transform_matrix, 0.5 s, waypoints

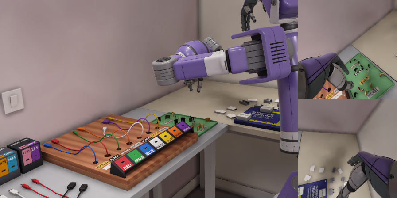R 562 -369 437, -44 18 -88, 83 -29 -47, 96, tips 15 -12 123, 21 106 124, 4 106 125, -13 107 122. L 450 108 201, -3 -1 -100, -97 -24 4, 14, tips 15 -25 125, 15 -64 126, 6 -43 74, -10 -40 66. Base. Camera -763 1141 645, 80 -52 -29, -55 -83 -5
right matrix: 0.344 0.830 -0.440 0.562 0.939 -0.294 0.179 -0.369 0.020 -0.475 -0.880 0.437; gripper: 0.096; thumb: 0.015 -0.012 0.123; index: 0.021 0.106 0.124; middle: 0.004 0.106 0.125; ring: -0.013 0.107 0.122
left matrix: 0.243 -0.970 -0.035 0.450 -0.970 -0.242 -0.011 0.108 0.002 0.036 -0.999 0.201; gripper: 0.014; thumb: 0.015 -0.025 0.125; index: 0.015 -0.064 0.126; middle: 0.006 -0.043 0.074; ring: -0.010 -0.040 0.066
base: 0.000 0.000 0.000

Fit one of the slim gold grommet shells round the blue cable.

right matrix: 0.344 0.830 -0.440 0.562 0.939 -0.294 0.179 -0.369 0.020 -0.474 -0.880 0.438
left matrix: 0.329 -0.943 -0.049 0.431 -0.944 -0.328 -0.015 0.106 -0.002 0.051 -0.999 0.109; gripper: 0.000; thumb: 0.016 -0.045 0.120; index: 0.018 -0.048 0.120; middle: 0.006 -0.043 0.072; ring: -0.010 -0.040 0.064
